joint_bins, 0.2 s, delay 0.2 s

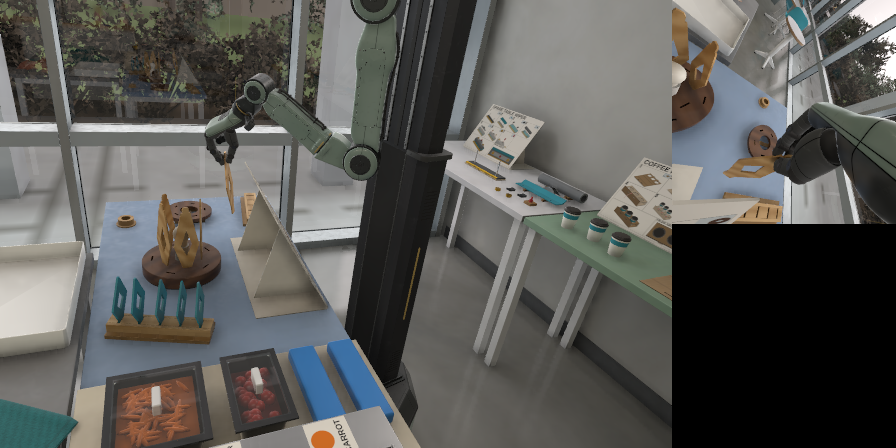R joints 42 -9 131 -11 -86 -15, 348 -300 1022, -23 -22 -95, 80 -60 -5, 0, tips 19 46 148, 30 63 150, 8 64 149, -13 52 67. Torso joints 792. Base. Camera 815 974 1486, -52 -73 -44, -84 53 11

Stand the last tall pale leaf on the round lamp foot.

132 132 123 165 127 86 0 128 128 128 128 128 128 128 128 128 128 128 128 128 128 128 128
